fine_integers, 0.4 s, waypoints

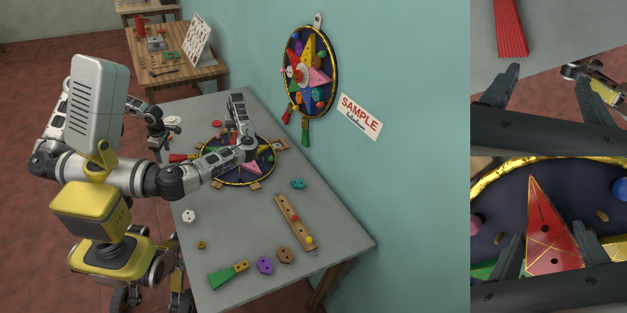R 542 -343 47, 0 0 -100, 23 -97 0, 59. L 311 -60 94, 0 0 -100, -100 3 0, 70. Base. Camera -453 -521 900, 70 13 -70, 18 -98 0
54161,-34320,4704,31191,3685,-45,5923,31145,-6038,9429,-21892,22508,-30,7004,0,0,0

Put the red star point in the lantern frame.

54172,-34313,3767,31198,3593,-43,5540,31104,-6105,9464,-21923,22485,-51,7004,-32,-8,3
